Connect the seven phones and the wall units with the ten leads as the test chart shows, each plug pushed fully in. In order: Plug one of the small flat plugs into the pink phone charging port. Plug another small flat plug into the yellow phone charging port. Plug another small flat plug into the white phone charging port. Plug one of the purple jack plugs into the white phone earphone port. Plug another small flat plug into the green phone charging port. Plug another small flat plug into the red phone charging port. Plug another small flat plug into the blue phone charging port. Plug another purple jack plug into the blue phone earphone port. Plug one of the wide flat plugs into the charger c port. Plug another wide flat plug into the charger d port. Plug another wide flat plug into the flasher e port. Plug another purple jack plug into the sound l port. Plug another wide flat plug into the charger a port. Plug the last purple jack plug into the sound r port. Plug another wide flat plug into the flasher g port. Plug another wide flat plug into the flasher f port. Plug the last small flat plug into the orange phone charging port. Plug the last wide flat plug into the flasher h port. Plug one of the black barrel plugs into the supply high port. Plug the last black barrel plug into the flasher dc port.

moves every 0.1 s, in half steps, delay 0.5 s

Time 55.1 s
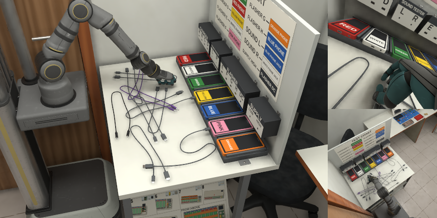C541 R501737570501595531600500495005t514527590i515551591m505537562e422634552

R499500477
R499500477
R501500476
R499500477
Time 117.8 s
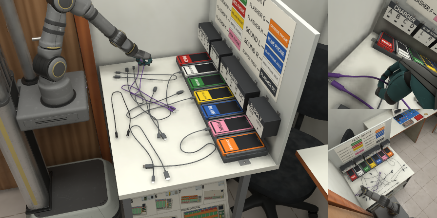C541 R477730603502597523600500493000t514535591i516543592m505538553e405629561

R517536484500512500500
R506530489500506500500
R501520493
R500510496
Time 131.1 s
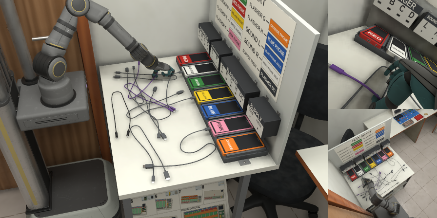C541 R497737586498597524600500508033t513508591i513571593m506537562e415639571

hold
hold
hold
hold
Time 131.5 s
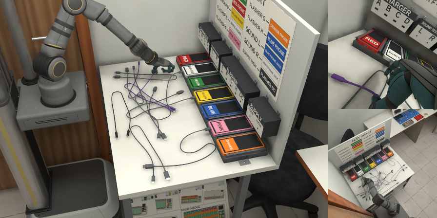C541 R497730586498597524600500508033t513508591i513571593m506537562e413636567

hold
hold
Rt500500501i500500501
Rt501497505i500504506m499500508
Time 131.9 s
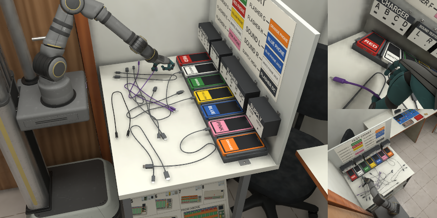C541 R497728586498597524600500508033t513508591i513571593m506537562e411634566

Rt503491511i502511511m498508526
Rt502485511i503514510m498532539
Rt500485506i504509506m499545533
Rt498491501i504506501m500542516
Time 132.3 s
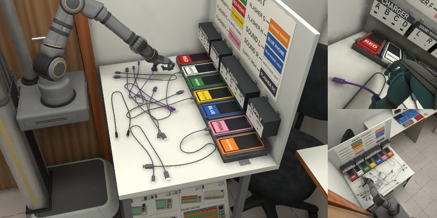C541 R497728586498597524600500508033t513508592i513571593m506537562e411634566

Rt498496499m500525502
Rm500512499
hold
hold
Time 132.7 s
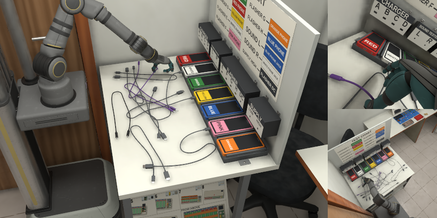C541 R497728586498597524600500508061t515496604i515586604m503554598e411634566

hold
hold
Rm500502500
Rm500501500
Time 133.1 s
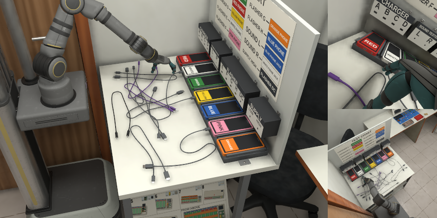C541 R497728586498597524600500508081t513490603i518589604m503588605e411634566

Ri498500500m500490500
Ri497500500m500469492
Ri496500500m501454474
Ri496500500m502461463
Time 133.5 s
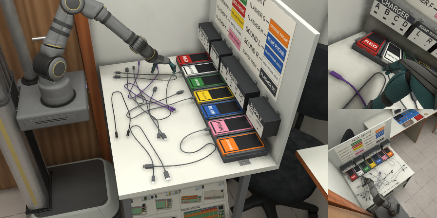C541 R497728586498597524600500508081t513490603i518589604m503589605e411634566

Ri498500500m502480470
hold
Rm500498494
Rm500499495
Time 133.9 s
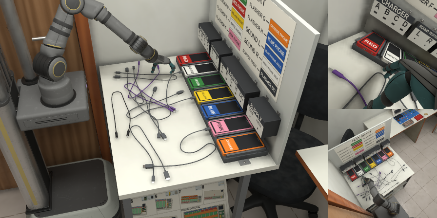C541 R497728586498597524600500508076t513490603i516589604m503566601e411634566

hold
hold
hold
hold
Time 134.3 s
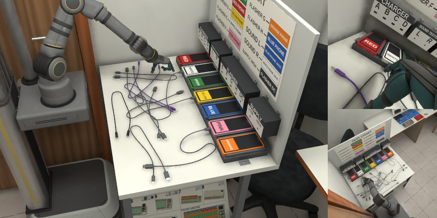C541 R497728586498597524600500508061t513490603i513589604m505537566e411634566

hold
hold
hold
hold
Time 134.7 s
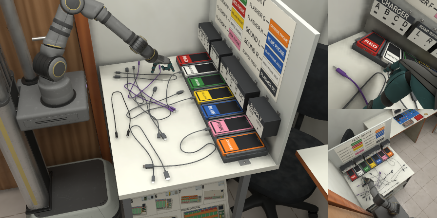C541 R497728586498597524600500508061t513490603i513589604m505536563e411634566

hold
hold
hold
hold
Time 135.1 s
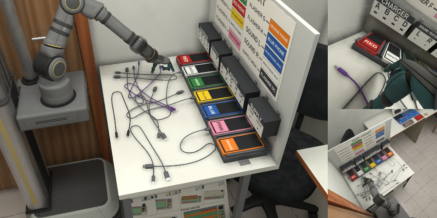C541 R497728586498597524600500508061t513490603i513589604m505536562e411634566

hold
hold
hold
hold
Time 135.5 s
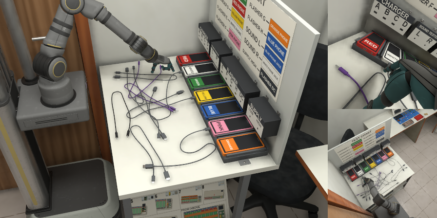C541 R497728586498597524600500508061t513490603i513589604m505536562e411634566

hold
hold
hold
hold
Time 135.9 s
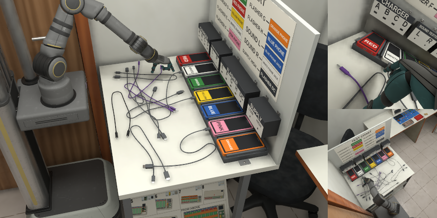C541 R497728586498597524600500508061t513490603i513589604m505536562e411634566

hold
hold
hold
hold
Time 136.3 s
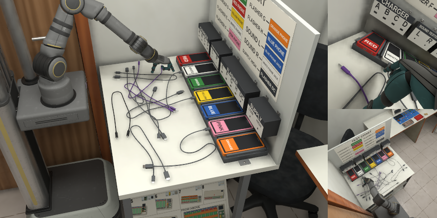C541 R497728586498597524600500508061t513490603i513589604m505536562e411634566

hold
hold
hold
hold
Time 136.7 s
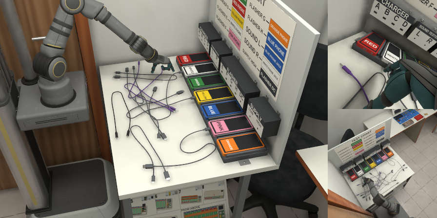C541 R497728586498597524600500508061t513490603i513589604m505536562e411634566

hold
hold
R500478511502504499500t500507502i500498501
R498464525506510499500t500510499i500493502
R495480548511518500500t500514493i500489496
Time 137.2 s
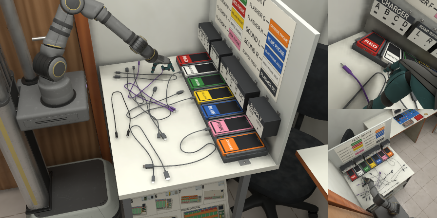C541 R497728586498597524600500508061t513490603i513589604m505536562e411634566

R494516561515522500500t500512488i500489493
R495544554512518502500t500510488i500488486
R498550536t501511493i500490490
R498536516502504499500t501511496i500490494
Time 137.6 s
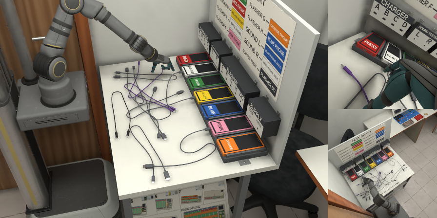C541 R497726587498597525600500507057t513493604i513588604m505536562e411634566

Rt501509499i501490499
Rt501509500i501489500
Rt500500499i501498499
Rt499495500i500498500
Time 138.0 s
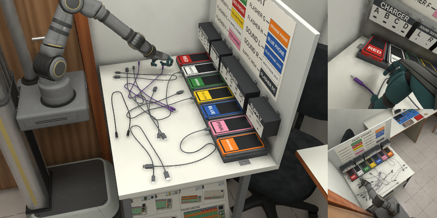C541 R496730597501595532600500495029t513511592i513569593m505536562e410636570

Rt500498500i500498500
Rt500502500
R503502507t500504500
R503504523501502502500t500505500i500499500
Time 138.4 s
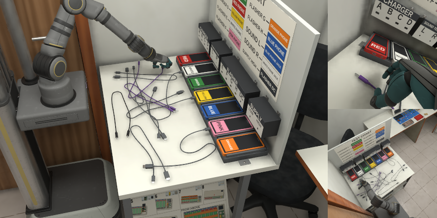C541 R496732598502595532600499495014t514521591i514558592m505536562e411637572

R504510535501504502500t500503499i500496499
R505518541500506500500t501506498i501493497m500500498
R505524537t501500500i500499500m500501500
R504526529502504499500t501500501i500503501
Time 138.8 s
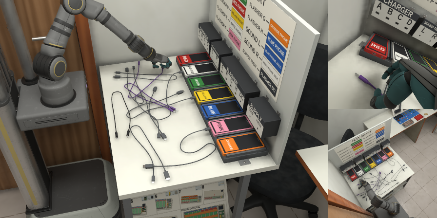C541 R496732598502595532600499495015t514519591i514557592m505536562e411637572

R502524514t500499501m500500501
R502520506
R501514502500500500500
hold
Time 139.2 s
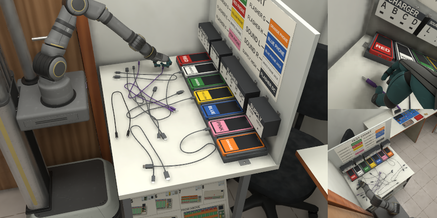C541 R497735604502595532600500493007t514524590i515552590m505536561e412639572

hold
hold
hold
Rt500503500i500497500
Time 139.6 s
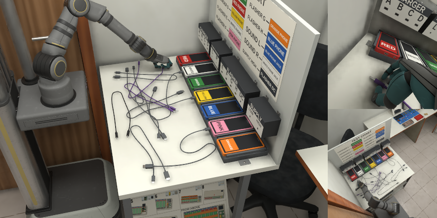C541 R497739607503594533600500491010t515524591i515556592m505536562e412643578

Rt500505500i500495500
hold
Ri500495500
Ri501495500
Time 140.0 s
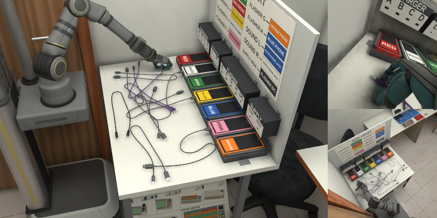C541 R497739607503594533600500491010t515524590i515556591m505536562e412644579

hold
Rt500496500i501495500
Rt500499500i500499500
Rt500503499i500498498m500500499
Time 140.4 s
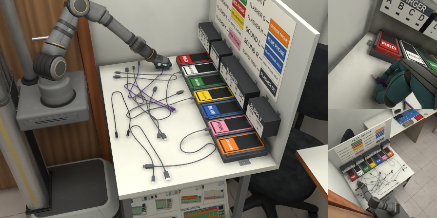C541 R497739607503595533600500491003t515528590i515551591m505536562e412644579

Rt500507497i500497497m500500497
Ri501496497
Rt501505499i501496499m500500497
Rt500502500i500498500m500500497
